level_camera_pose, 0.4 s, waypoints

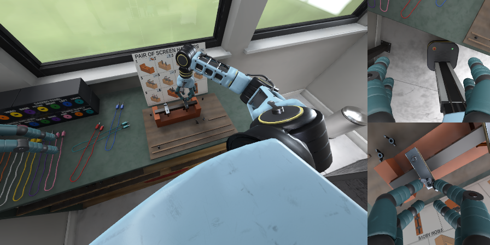R 11 497 478, 0 100 0, -98 0 22, 15, tips 19 -15 131, 19 15 131, -19 15 131, -19 -15 131. L -342 250 62, 0 100 0, 81 0 59, 112, tips 19 66 131, 19 -66 131, -19 -66 131, -19 66 131. Base. Head -36 58. Camera 629, 0 85 52, 100 0 0
R503624369500600500402500522015t500500500i500500500m500500500r500500500 L414562265500600500581500559112t500500500i500500500m500500500r500500500 B500500500 E500500

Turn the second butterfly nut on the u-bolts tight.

R506624366500600500470500595013t500501500
